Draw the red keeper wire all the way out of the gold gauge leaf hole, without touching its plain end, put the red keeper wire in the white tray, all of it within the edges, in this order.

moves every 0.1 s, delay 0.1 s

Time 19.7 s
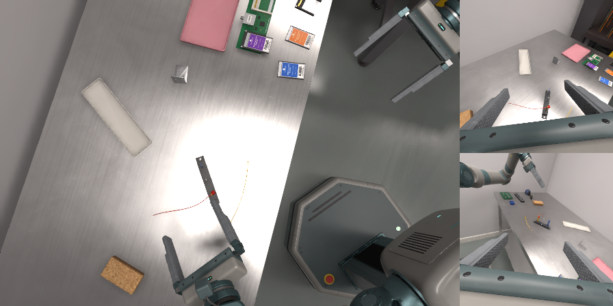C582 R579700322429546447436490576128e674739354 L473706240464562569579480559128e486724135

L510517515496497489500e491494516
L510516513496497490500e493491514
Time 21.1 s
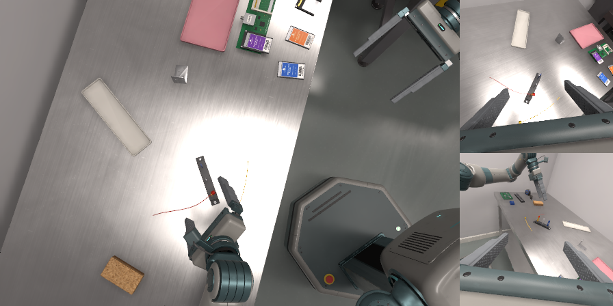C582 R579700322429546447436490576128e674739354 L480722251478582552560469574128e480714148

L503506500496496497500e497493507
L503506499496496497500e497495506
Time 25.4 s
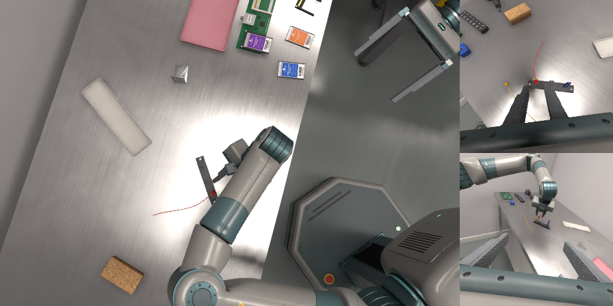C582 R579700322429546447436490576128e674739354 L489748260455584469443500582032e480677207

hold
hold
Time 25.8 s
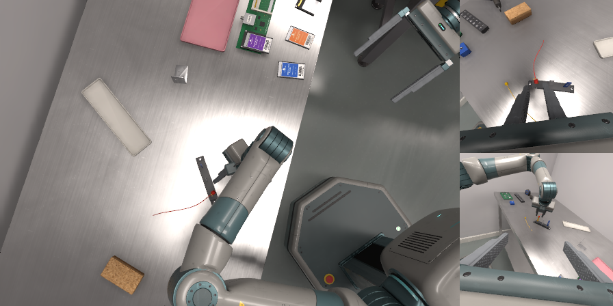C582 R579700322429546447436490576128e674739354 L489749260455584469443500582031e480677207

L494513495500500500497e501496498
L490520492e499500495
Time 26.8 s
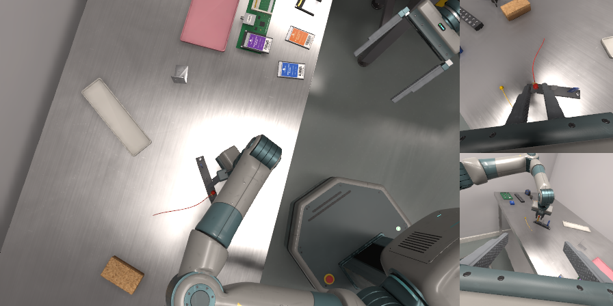C582 R579700322429546447436490576128e674739354 L484758257455584469443500582028e479679204

L501499499
hold
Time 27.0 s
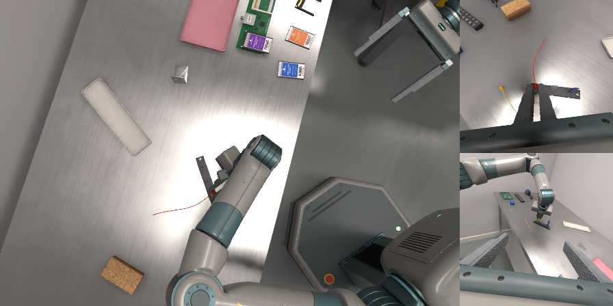C582 R579700322429546447436490576128e674739354 L484758257455584469443500582011e479679204

hold
hold
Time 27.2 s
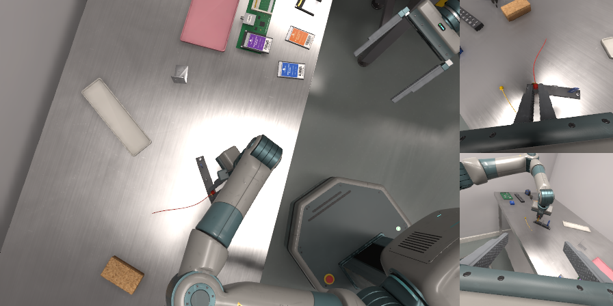C582 R579700322429546447436490576128e674739354 L484758257455584469443500582011e479679204

hold
L507496502
L515493505
L526488509e508487520
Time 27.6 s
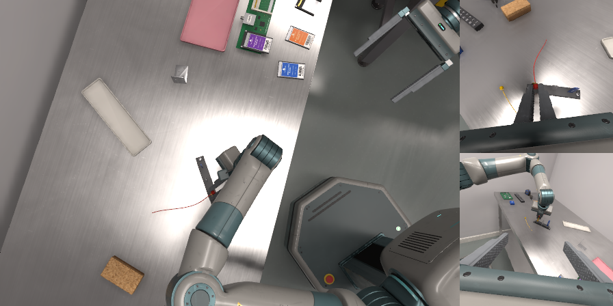C582 R579700322429546447436490576128e674739354 L485758257455584469443500582011e479679204

L535483512e515474528
L542480514500500499500e519469532
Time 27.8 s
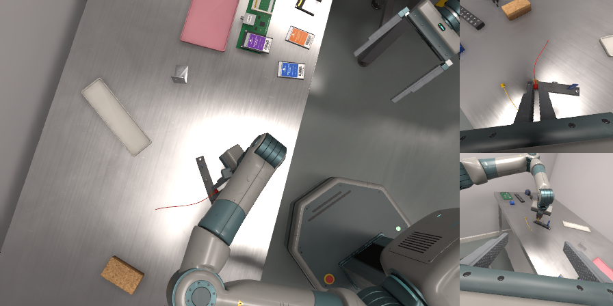C582 R579700322429546447436490576128e674739354 L487757258455584469443500582011e480677206

L546478515e524463535
L548478516e528462536
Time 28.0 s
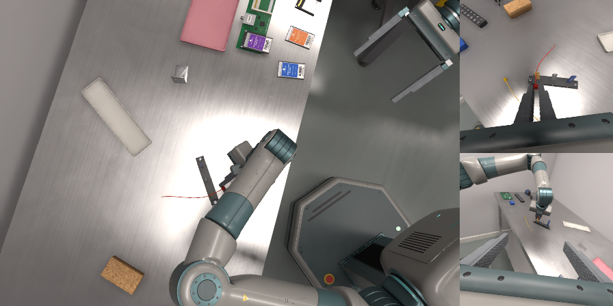C582 R579700322429546447436490576128e674739354 L493754260455584469443500582011e483672211

L549477516e529466537
L549477516e531468536
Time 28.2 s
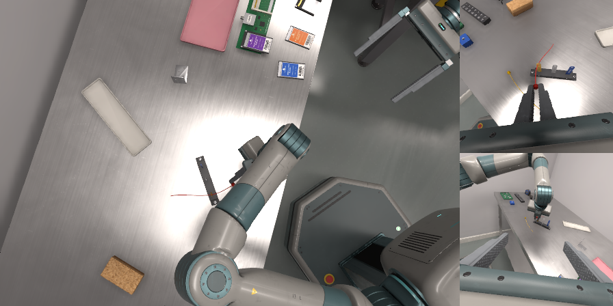C582 R579700322429546447436490576128e674739354 L501751263455584469443500582011e487667216

L549477516e535465534
L549477516e537466534
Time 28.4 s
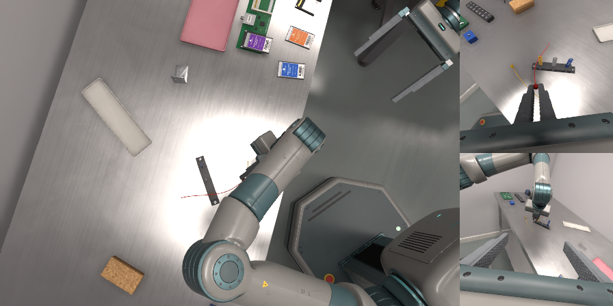C582 R579700322429546447436490576128e674739354 L508747265455584469443500582011e491661222

L549478516e541464532
L547478516e542465529
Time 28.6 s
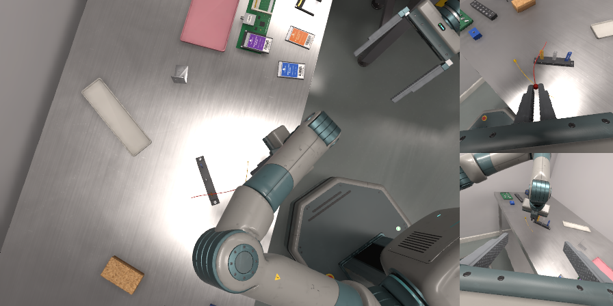C582 R579700322429546447436490576128e674739354 L516744268455584469443500582011e497655227

L543480514e538470525
L535483511e530479519
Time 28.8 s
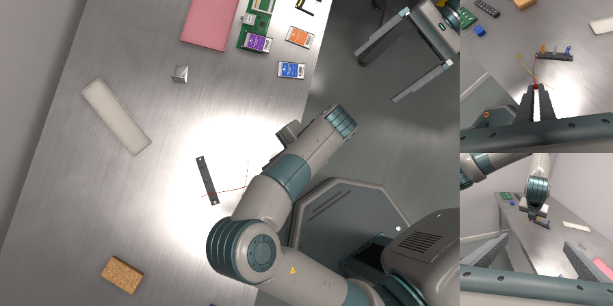C582 R579700322429546447436490576128e674739354 L523740271455584469443500582011e503650232

L527488508e522486514
L516492505
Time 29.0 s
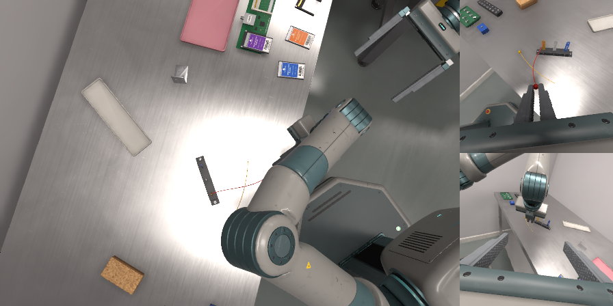C582 R580700322429546447436490576128e674739354 L529737273455584469443500582011e509645235

hold
hold
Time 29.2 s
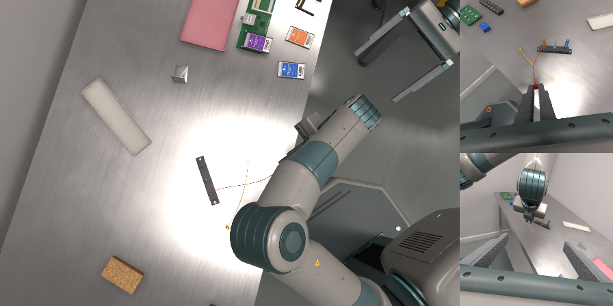C582 R580700322429546447436490576128e674739354 L532736274455584469443500582011e512644237

L501499499501500500500
hold
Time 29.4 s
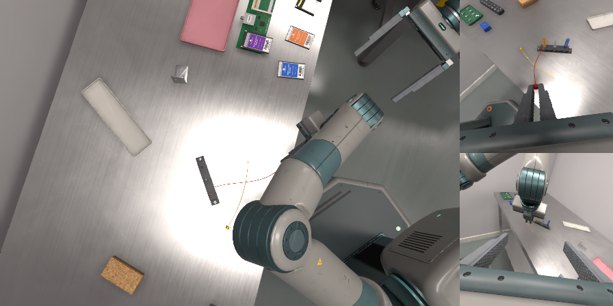C582 R580700322429546447436490576128e674739354 L533736274455584469443500582011e513643237

hold
hold
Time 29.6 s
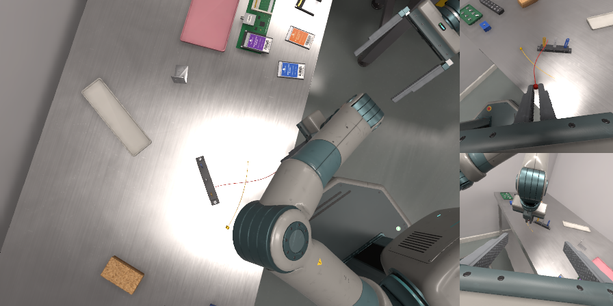C582 R580700322429546447436490576128e674739354 L533736274455584469443500582011e513643237

hold
hold
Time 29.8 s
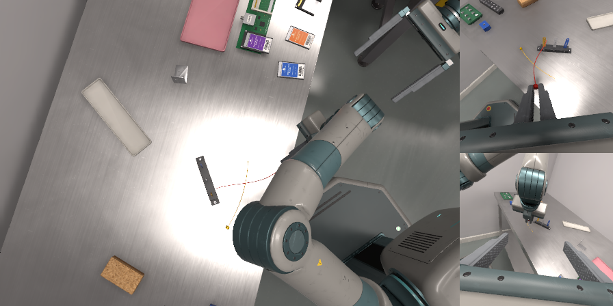C582 R580700322429546447436490576128e674739354 L533736274455584469443500582011e513643237

hold
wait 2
L496494503499500502500
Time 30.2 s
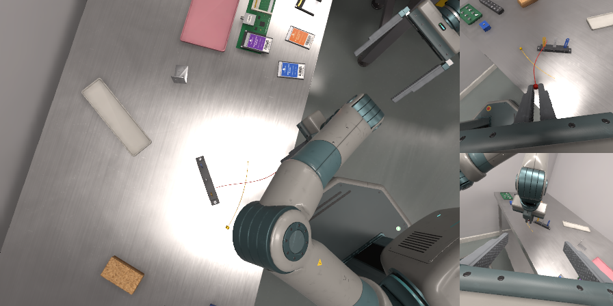C582 R580700322429546447436490576128e674739354 L533736274455584469443500582011e513643237

L489489508499502504500
L475488514499506505500
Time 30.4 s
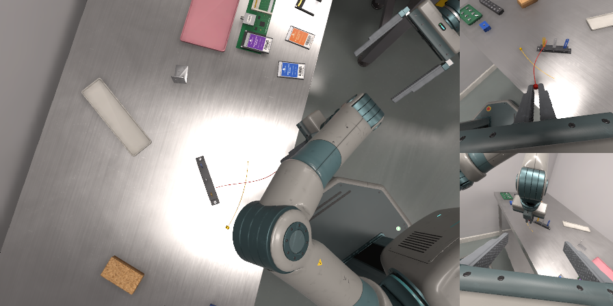C582 R580700322429546447436490576128e674739354 L533735275455584469443500582011e513643237

L461491516499510506500
L446498515499515504500
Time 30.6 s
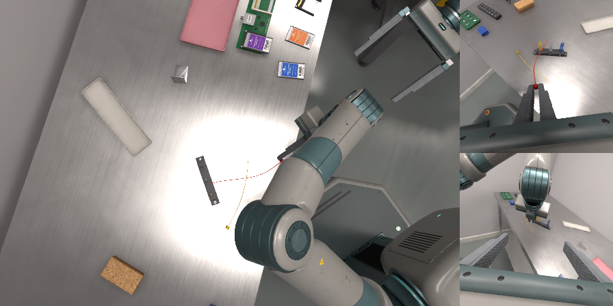C582 R580700322429546447436490576128e674739354 L529733277452582470446499584011e513643237

L436505513499519503500
L430510511500522502500
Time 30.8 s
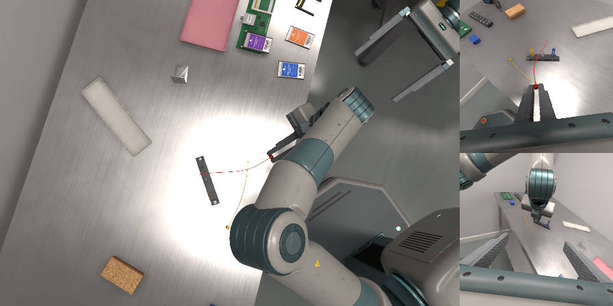C582 R580700322429546447436490576128e674739354 L521733280448581473452499588011e511644236

L428513510500524501500
L427514510500524501500e464521463
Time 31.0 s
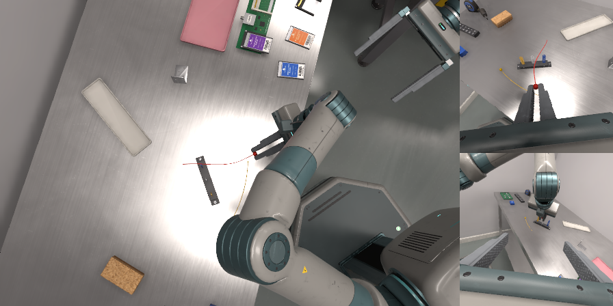C582 R580700322429546447436490576128e674739354 L510735282445581479463499593011e506646232

L427514511500525501500e466521461
L428514511500525501500e463530459
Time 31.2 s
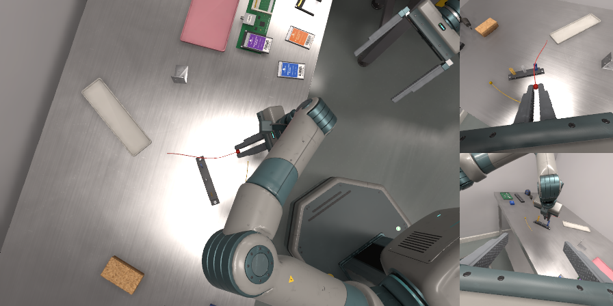C582 R579700322429546447436490576128e674739354 L499737284443581486475499597011e500650226

L428514511501525501500e461538457
L428514510501524501500e463541456
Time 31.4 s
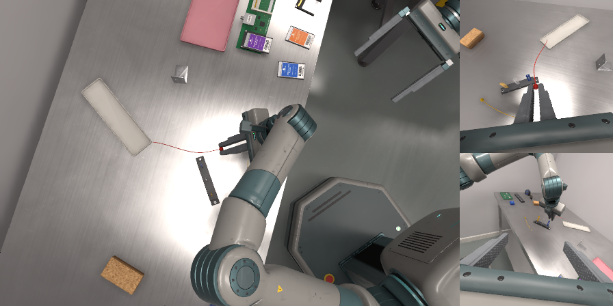C582 R580700322429546447436490576128e674739354 L488739286441581493488499599011e495653220

L428514510501524501500e465546456
L428514510501524501500e470544457
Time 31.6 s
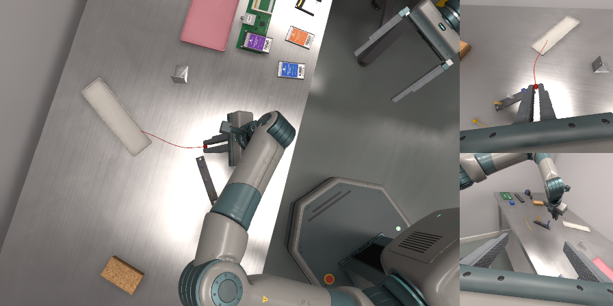C582 R579700322429546447436490576128e674739354 L477742287441581501500499600011e489659213

L429514510500524501500
L429514510500524502500
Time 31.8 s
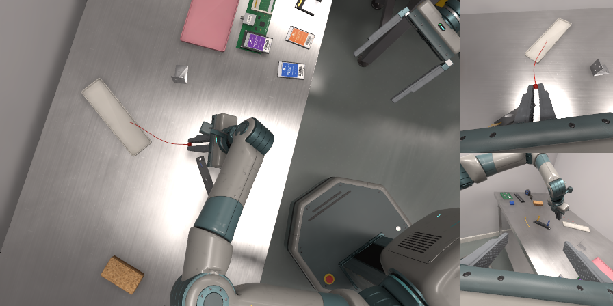C582 R579700322429546447436490576128e674739354 L466744289442581508513499599011e484666206

L430513511501524502500
L430513511501523502500
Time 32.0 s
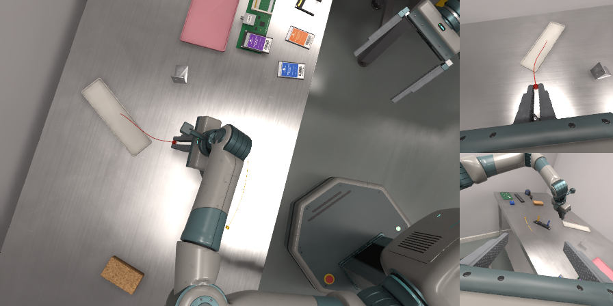C582 R579700322429546447436490576128e674739354 L455746291443581515525500597011e481671200

L431513511501521501500e491523481
L436512510501519501500
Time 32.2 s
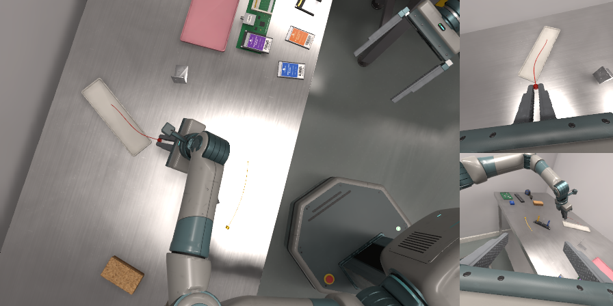C582 R579700322429546447436490576128e674739354 L444749293445580522536500593011e479675195

L443510510501516501500
L455508508501512501500
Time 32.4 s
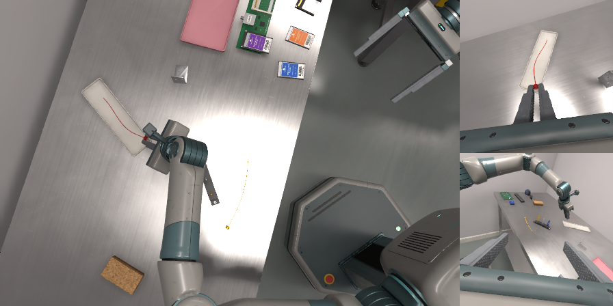C582 R579700322429546447436490576128e674739354 L434751294447581527545500589011e478678193

L467505506501509501500
L481502504
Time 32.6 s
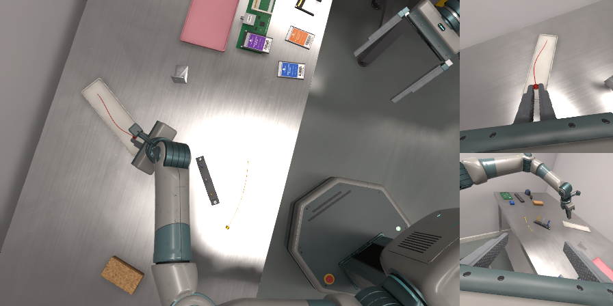C582 R579700322429546447436490576128e674739354 L427752296449580530551500586011e477681192

L491500502
hold
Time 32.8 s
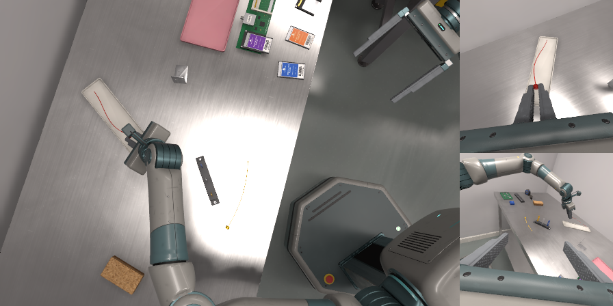C582 R579700322429546447436490576128e674739354 L424753296450580532554500584011e476682192

hold
hold
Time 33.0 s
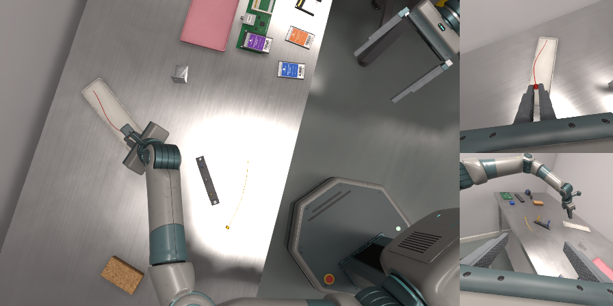C582 R579700322429546447436490576128e674739354 L423753296449580533554500584011e476683192

hold
L503506501
L504514501
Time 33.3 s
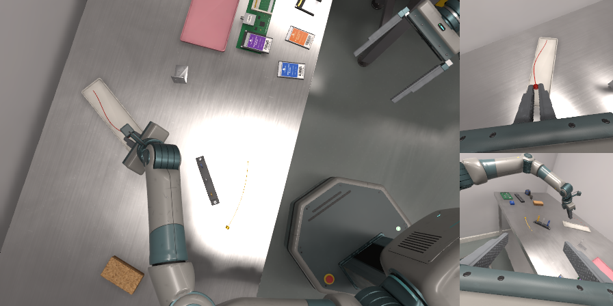C582 R579700322429546447436490576128e674739354 L423753296449580533554500584011e476683192

L505525502
L505532502
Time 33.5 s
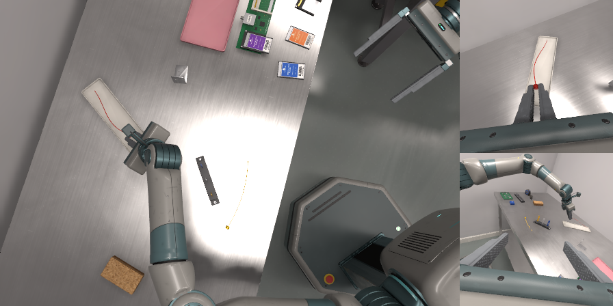C582 R579700322429546447436490576128e674739354 L424755297450580533554499584011e476683193

L504535501e496523507
L504534500e496524506
